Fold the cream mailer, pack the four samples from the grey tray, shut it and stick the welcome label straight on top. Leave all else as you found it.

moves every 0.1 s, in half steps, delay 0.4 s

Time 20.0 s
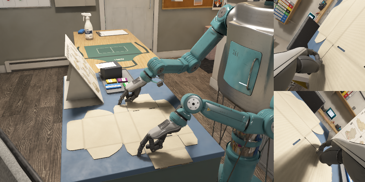C527 R493643506489599504404490475000t533578594i525611621m505540564e574610559 L519643411495598481596510525000t533422594i527389621m505459564e615611412

R502504496463496489500
R502502493463496489500i507496501
R502498493460496488500 Li505503501
R502494493461496490500i507496501
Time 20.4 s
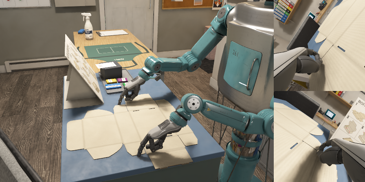C527 R494644506496597478403491478000t533578594i525612621m505540564e576610565 L519643410495598481596510525000t533422594i528389621m505459564e615611412

R503486490468496492500i508496501 Li506503500
R504478486477496493500i508496501
R508470478i508495501 Li506504500
R510468471i508495501 Li506504501
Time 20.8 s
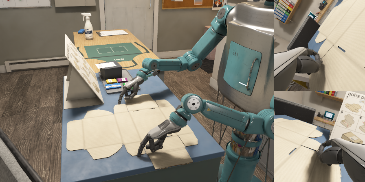C527 R494643505503586450402492481000t533578594i526611621m505540564e579611569 L519643410495598481596510526000t533422594i528389622m505459564e615612412

R511470463504494499500
R512476457511494501500i504494502 Li506505502
R516486452517494502500i503493502
R517494448520494499500i499494503
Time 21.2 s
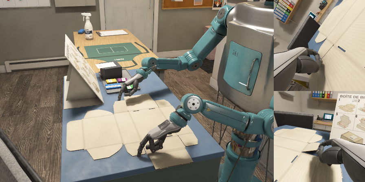C527 R494638503504581441402492483000t533578594i530612620m505540564e579611570 L519643410495598481596510526000t533422594i528390621m505459564e615611412

R518502445524494499500i496493503 Li506505501
R517510444523496497500i493493504
R514516443516498498500i493492503
R513512446
